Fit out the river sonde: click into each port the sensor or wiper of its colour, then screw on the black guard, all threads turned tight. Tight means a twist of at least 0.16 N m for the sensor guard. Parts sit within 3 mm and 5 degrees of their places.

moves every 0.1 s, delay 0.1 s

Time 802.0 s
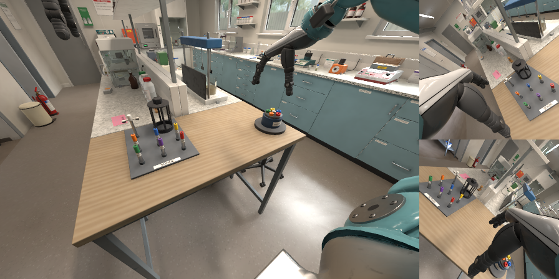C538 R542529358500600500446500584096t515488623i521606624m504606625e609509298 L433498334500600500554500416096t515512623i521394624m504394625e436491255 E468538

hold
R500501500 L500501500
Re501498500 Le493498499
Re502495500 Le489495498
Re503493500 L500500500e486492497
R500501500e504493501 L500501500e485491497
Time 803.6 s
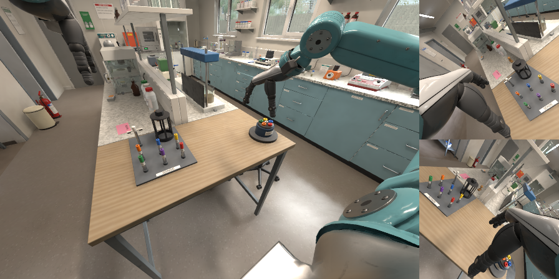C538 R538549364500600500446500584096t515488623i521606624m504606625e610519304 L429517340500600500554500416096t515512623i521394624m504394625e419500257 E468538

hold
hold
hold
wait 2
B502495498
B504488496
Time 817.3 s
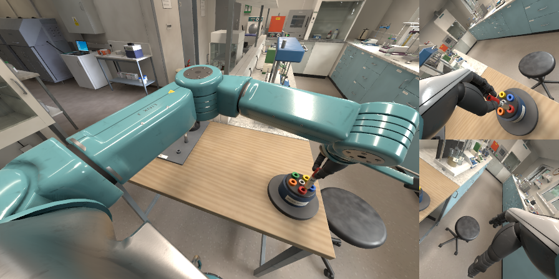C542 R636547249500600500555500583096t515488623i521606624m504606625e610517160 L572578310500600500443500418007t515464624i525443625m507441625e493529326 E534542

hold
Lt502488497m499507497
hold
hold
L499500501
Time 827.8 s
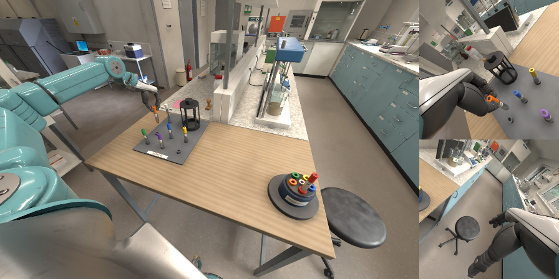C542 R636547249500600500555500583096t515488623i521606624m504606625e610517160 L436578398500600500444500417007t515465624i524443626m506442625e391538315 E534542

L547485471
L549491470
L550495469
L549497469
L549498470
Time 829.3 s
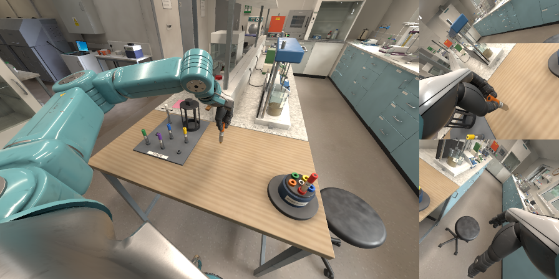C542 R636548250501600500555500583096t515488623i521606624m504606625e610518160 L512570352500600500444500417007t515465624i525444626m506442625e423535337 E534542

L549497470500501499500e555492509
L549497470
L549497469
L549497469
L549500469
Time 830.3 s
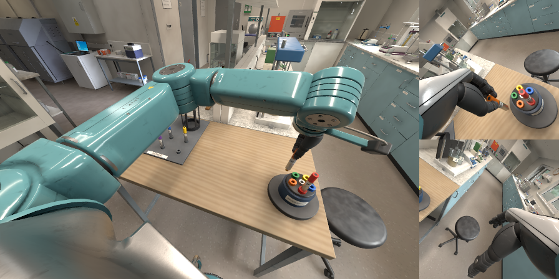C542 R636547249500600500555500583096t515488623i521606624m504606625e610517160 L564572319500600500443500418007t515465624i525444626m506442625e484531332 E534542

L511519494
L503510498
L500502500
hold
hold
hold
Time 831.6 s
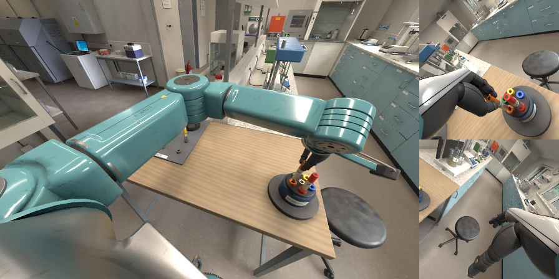C542 R636547249500600500555500583096t515488623i521606624m504606625e610517160 L567579318502600502443502418007t515465624i525444626m506442625e487535331 E534542

L500508500
L500508500
L500505500t502489496i498507497
L500502500
hold
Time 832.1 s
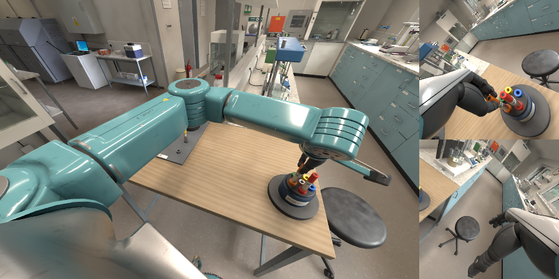C542 R636547249500600500555500583096t515488623i521606624m504606625e610517160 L567583318502600502443502418007t515465624i524445625m506442625e487537331 E534542

hold
L500501500t501491498i498505498m500504498
Lt500497499i499502499m500501499
L500499500t500501500i500499500m500499500
L500496500t500501500m500499500e500495500
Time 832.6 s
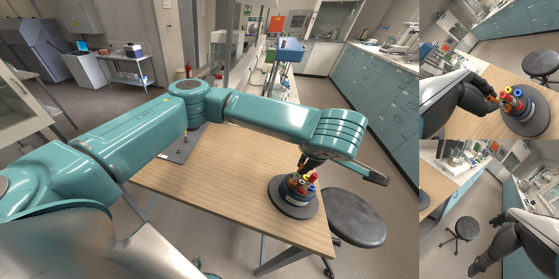C542 R636547249500600500555500583096t515488623i521606624m504606625e610517160 L567583318502600501443502418009t515467624i524444625m506441625e487537331 E534542

L500489500t500502500i500498500m500498500e499489500
L500484501t500502500i500498500m500498500e499489500
L502484504499500501500t500506500i500493500m500494500
L505488509498500502500i500491500m500494500
L507494512499500502500t500503500i500493500m500495500
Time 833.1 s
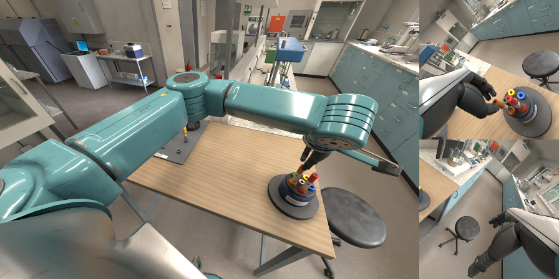C542 R636547249500600500555500583096t515488623i521606624m504606625e610517160 L568576320500600500443500418021t515472624i524437625m506436625e487533331 E534542

L507500513
L504506508
L501510503
L499513500
L498516499
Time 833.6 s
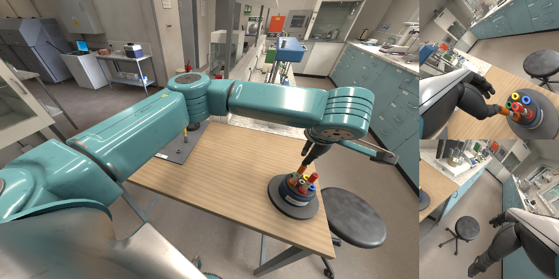C542 R636547249500600500555500583096t515488623i521606624m504606625e610517160 L570578323500600500443500418023t515471623i524433625m506433625e488534331 E534542

L498517499t500503501
hold
L500516501
Lt501505502
hold
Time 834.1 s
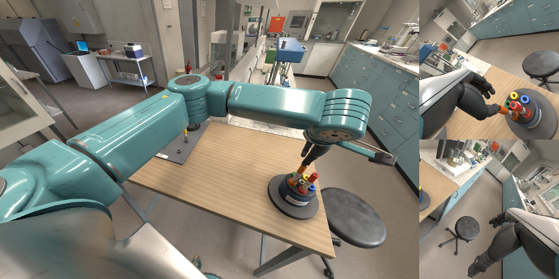C542 R636547249500600500555500583096t515488623i521606624m504606625e610517160 L570578323500600499443500418022t514471623i524433625m506433625e488535331 E534542

L499507501t501506503
L497492502
L487480506501502500500
L470473512501505499500t500502500e469486515
L456480518501507500500t500498499e454489520
L450490522500508500500t500497499e445496520
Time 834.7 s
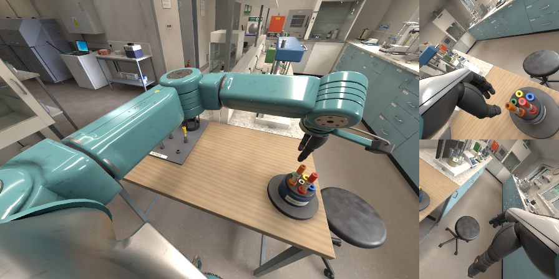C542 R636547249500600500555500583096t515488623i521606624m504606625e610517160 L561571326500600500439500421027t515476626i524433625m506433625e476531336 E534542

L449498523500509500500e441504517
L448502522500509500500e439507512
L448504522500510500500e436509507
L449505522499510501500e435508502
L449507522499511501500e438507495
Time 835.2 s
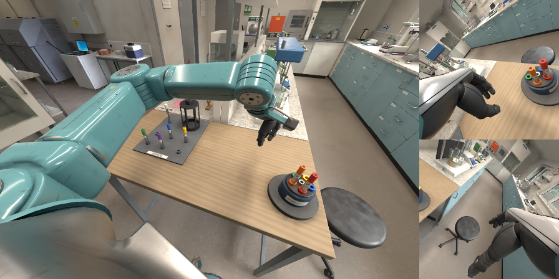C542 R636547249500600500555500583096t515488623i521606624m504606625e610518160 L535570338500600501427501432025t515474625i524433625m506433625e443534341 E534542

L449505522500511501500
L449505522500512500500
L449507522500512500500
L449506522500513500500
L449505522500513501500
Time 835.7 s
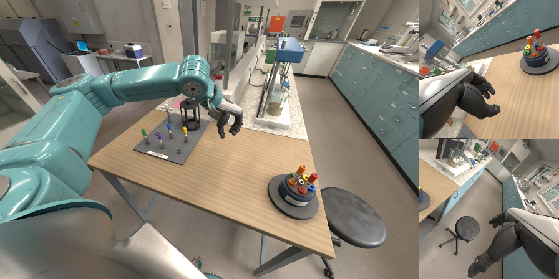C542 R636547249500600500555500583096t515488623i521606624m504606625e610518160 L508574349500600500414500449025t515474625i524433625m506433625e412538332 E534542

L448505522500513501500
L449506523500513501500
L449506523500513500500
L449506522500513500500
L448506522500513501500
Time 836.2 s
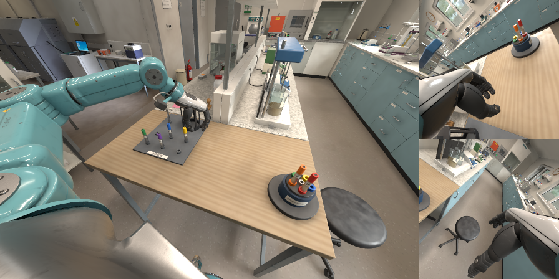C542 R636547249500600500555500583096t515488623i521606624m504606625e610517160 L484576359500600500405500468025t515474625i524433625m506433625e397539321 E534542

L449506522500512501500
L449506522500512501500
L449506522500512501500
L449506522500512500500
L449506522500511500500
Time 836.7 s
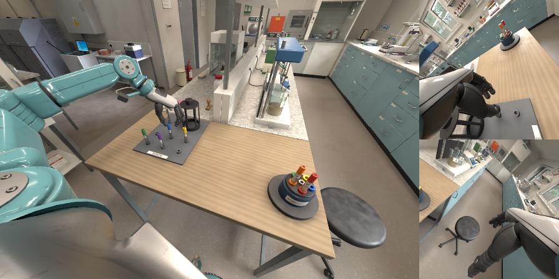C542 R636547249500600500555500583096t515488623i521606624m504606625e610517160 L454579371500600500400500491025t515474625i524433625m506433625e391538314 E534542

L449507522501510501500
L450510522501509501500
L451514521500508501500
L452518521500508501500
L460522517500506501500
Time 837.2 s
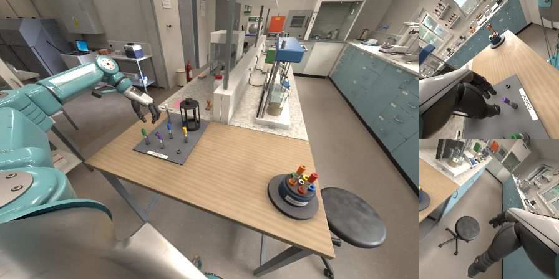C542 R636547249500600500555500583096t515488623i521606624m504606625e610517160 L428584382501600500400501507025t515473625i524433625m506433625e396540320 E534542

L474525512500504501500e517504514
L486521506
L495510503501501502500
hold
L500500500
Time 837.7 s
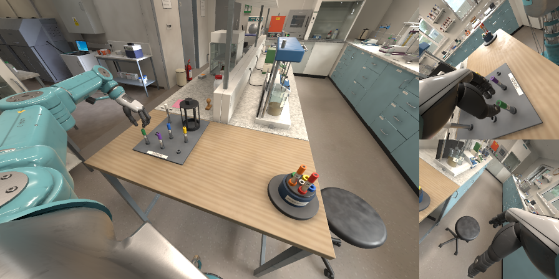C542 R636547249500600500555500583096t515488623i521606624m504606625e610517160 L418593387500600500401500513025t515473625i524433625m506433625e400541324 E534542

hold
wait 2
L500506500
L500512500
L500515500500500499500
L500514500t500496500i500503500m500503500
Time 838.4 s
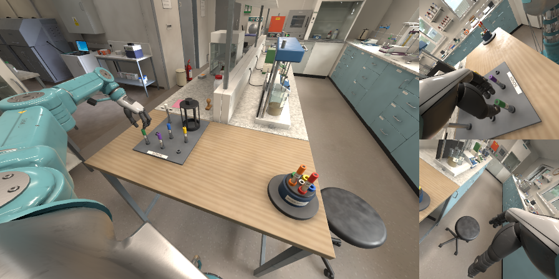C542 R636547249500600500555500583096t515488623i521606624m504606625e610517160 L418596387499600500401499513025t515473625i524433625m506433625e401543324 E534542

L500513500t500494500i500505500m500505500
L500512500t500494500i500505500m500505500
L500509500t500494500i500506500m500505500
L500506500t500494500i500506500m500505500
Lt500494500i500506500m500505500
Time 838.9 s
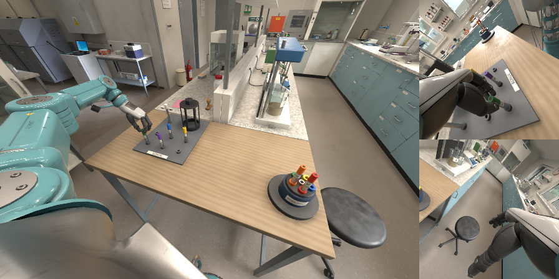C542 R636547249500600500555500583096t515488623i521606624m504606625e610517160 L418602387500600500401500513013t516467625i524439626m506439625e401544325 E534542

Lt500498499i499502500m500501500
Lt500493498i499503499m500502499
Lt501489496i498504498m500504498
Lt501486495i499506497m500505497
hold
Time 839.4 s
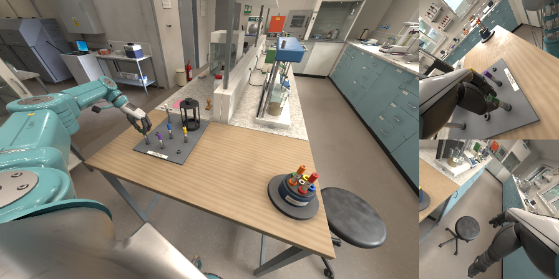C542 R636547249500600500555500583096t515488623i521606624m504606625e610517160 L418602387500600500401500513008t515464625i524441626m506441625e401544325 E534542

Lt501488496
L500496500
L500489500
L502477499
L506464498
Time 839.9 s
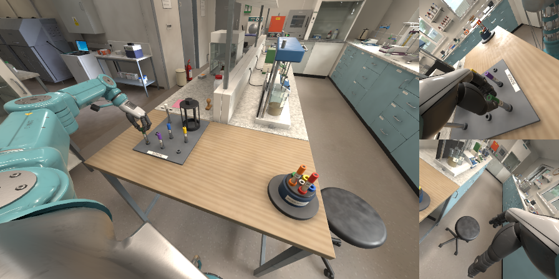C542 R636547249500600500555500583096t515488623i521606624m504606625e610517160 L418598386500600500401500513007t515464624i525441625m506441625e401543324 E534542

L514455495
L523454490
L534460486
L542468483
L548477480
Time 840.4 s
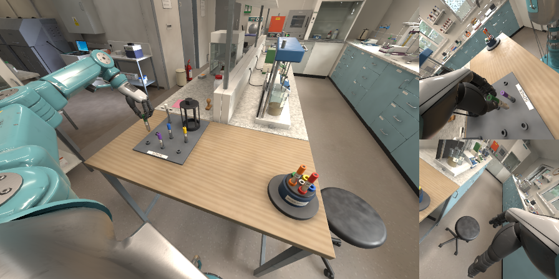C542 R636547249500600500555500583096t515488623i521606624m504606625e610517160 L432577381500600501401500513007t515464624i525441625m506441625e395538320 E534542

L551486479
L553491478
L554495478
L554497478
L553498478e509498510
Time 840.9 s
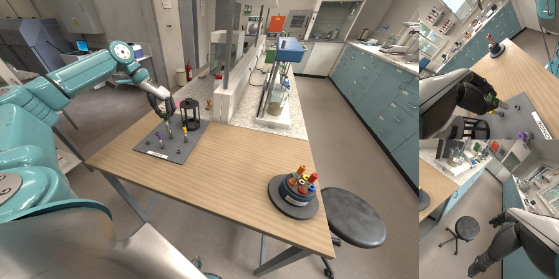C542 R636547249500600500555500583096t515488623i521606624m504606625e610517160 L459572370500600501401499513007t515464624i525441625m506441625e396538320 E534542

L553498478e513497512
L553497479
L553498479
L554497478
L554497478
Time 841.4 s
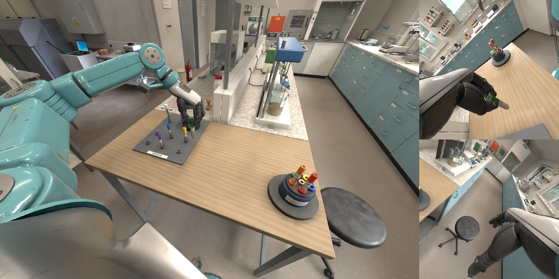C542 R636547249500600500555500583096t515488623i521606624m504606625e610517160 L484571360500600500401500513007t515464624i525441625m506441625e403538326 E534542

L553497478e530495518
L553497478
L553497478
L553498478
L553498479
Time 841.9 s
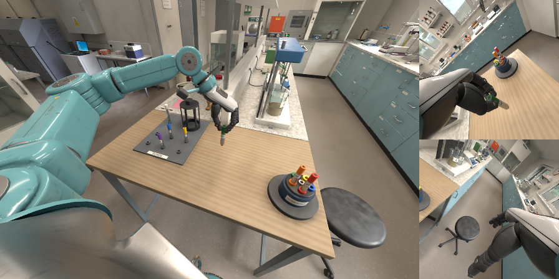C542 R636548249500600500555500583096t515488623i521606624m504606625e610517160 L515570348500600500401500513007t515464624i525441625m506441625e424536337 E534542

L553497479e546495512
L553497478t502489497i498507498e548493509
L553497478e547491505
L553497478
L552499478
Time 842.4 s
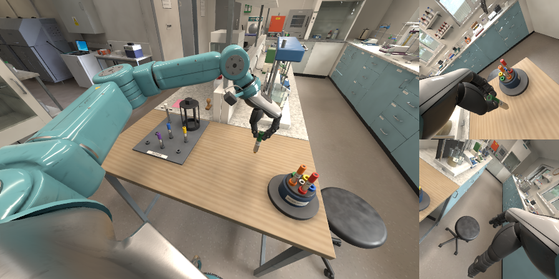C542 R636547249500600500555500583096t515488623i521606624m504606625e610517160 L540568337500600500401500513008t516464625i524441626m506441625e443533341 E534542

L553502478
L553506479
L551511479e550500488
L541517483e537505489
L526522490500500499500e522509493
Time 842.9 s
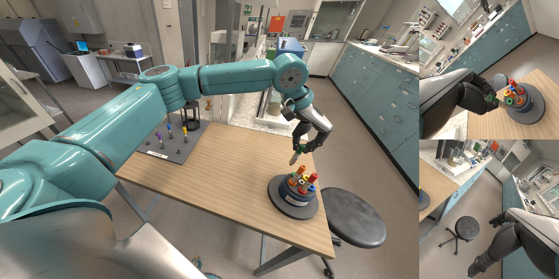C542 R636547249500600500555500583096t515488623i521606624m504606625e610517160 L569572326500600500401500513008t516464625i524441626m506441625e474532337 E534542

L511521496
L503510499
L500502500
hold
hold
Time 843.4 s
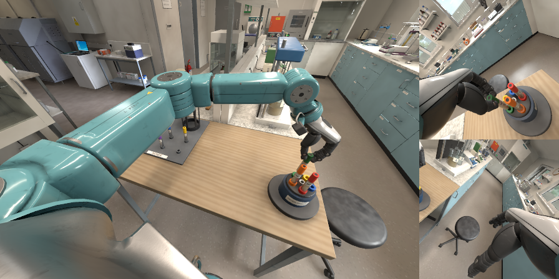C542 R636547249500600500555500583096t515488623i521606624m504606625e610517160 L572577324500600500401500513008t516464625i524441626m506441625e477535336 E534542

hold
hold
hold
L499500501
hold
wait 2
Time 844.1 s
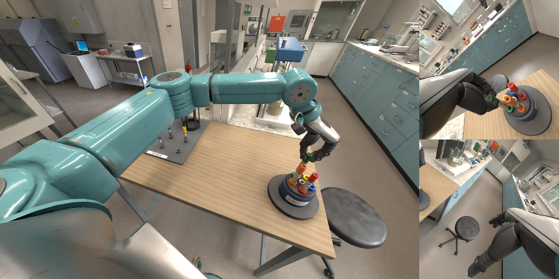C542 R636547249500600500555500583096t515488623i521606624m504606625e610517160 L572577325500600500401500513008t516464625i524441626m506441625e476535336 E534542

L500503499
L501506500500500499500
L500509500
L500509500
L500508500
L500506500
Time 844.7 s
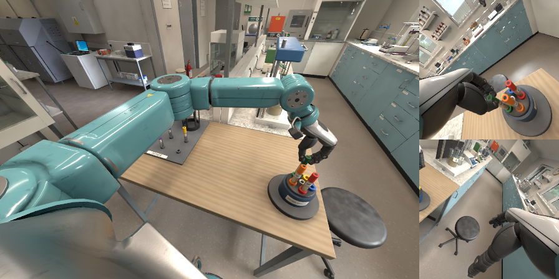C542 R636547249500600500555500583096t515488623i521606624m504606625e610517160 L572581325501600500401501513008t516464625i524441626m506441625e476537336 E534542

L500504500
hold
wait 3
Lt501492497i499505498m500504498
L500500500t500497499i500502499m500501499
L500499500t500501500i500499500m500499500
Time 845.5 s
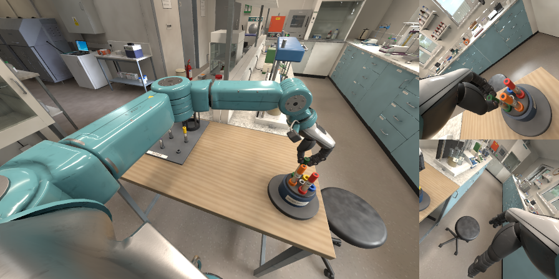C542 R636547249500600500555500583096t515488623i521606624m504606625e610517160 L572582325501600500401501513008t516464625i524441625m507441625e476538336 E534542

L500497500t500501500i500498500
L500490500t500502500i500498500m500498500
L501484500t500502500i500498500m500497500
L505484499t500506500i500495500m500494500
L510488499500500501500t500507500i499494500m500494500
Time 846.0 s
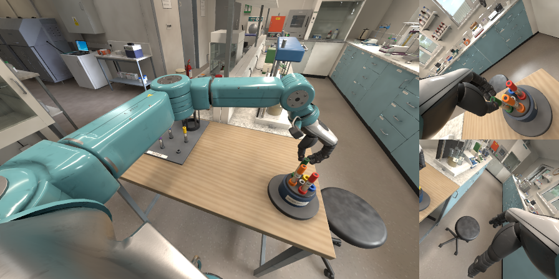C542 R636547249500600500555500583096t515488623i521606624m504606625e610517160 L572578325501600500401501513014t515467625i525438626m507438625e477535336 E534542

L515494500m500497500
L516500499500500501500m500499500
L511507499
L504511500
L499514501
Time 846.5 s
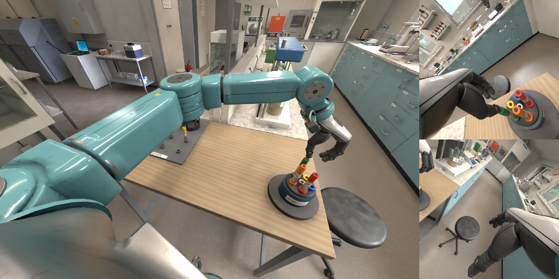C542 R636547249500600500555500583096t515488623i521606624m504606625e610517160 L578576324500600500401500513025t515473625i524433625m507433625e483535333 E534542

L497516501e496505502
L497517502
hold
hold
L500516501t500503501
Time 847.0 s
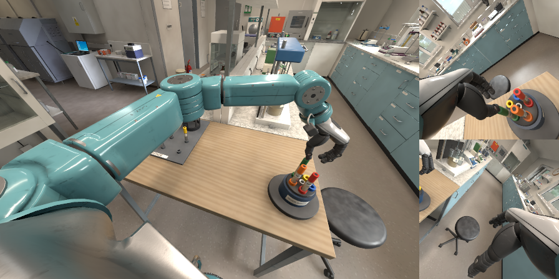C542 R636547249500600500555500583096t515488623i521606624m504606625e610517160 L578578325500600500401500513023t515471624i524433625m507433625e483535334 E534542

hold
L499508502t500503501
L498492503500499500500t500504502
L488480508500497499500
L472474517500494498500t500502501
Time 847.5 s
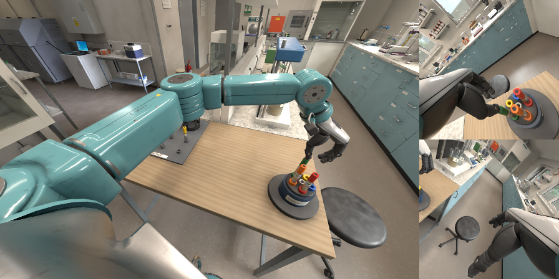C542 R636547249500600500555500583096t515488623i521606624m504606625e609517160 L577576325499600500401499512026t515474625i524433625m507433625e481533334 E534542

L458481524500491499500t500499499e459487515
L453492528500490500500t500498499
L453499528500489500500
L453505528500487501500
L453505529500486501500
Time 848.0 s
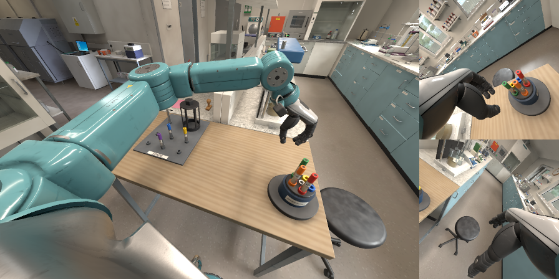C542 R636548250500600500555500583096t515488623i521606624m504606625e610518160 L556571338500600500400500495026t515474625i524433625m507433625e457532341 E534542

L452506528500486500500e452500502
L452507528499485500500
L453507528500484500500
L453508528500484501500
L453507528500484501500
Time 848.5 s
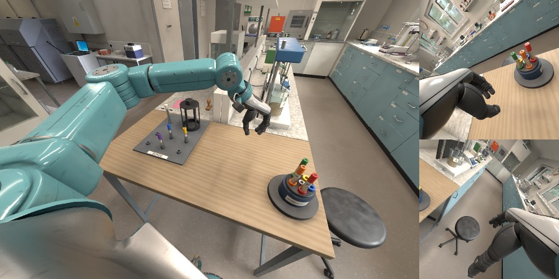C542 R636548249500600500555500583096t515488623i521606624m504606625e610518160 L531574352501600500405501468026t515474624i524433625m507433625e433533340 E534542

L453507528500484500500
L453507528500484500500
L453507529500484501500
L453507529500484501500e468502486
L453507528500485500500e470502485
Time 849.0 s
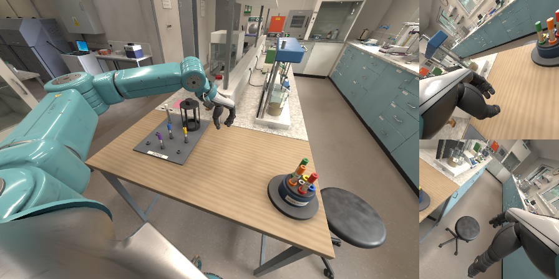C542 R636548249500600500555500583096t515488623i521606624m504606625e610518160 L506578367500600500419500442026t515474624i524433625m507433625e414536333 E534542

L453507528500486500500e473502485
L453508528500487500500
L453511528500487500500
L454516527500488501500
L456519527500490501500
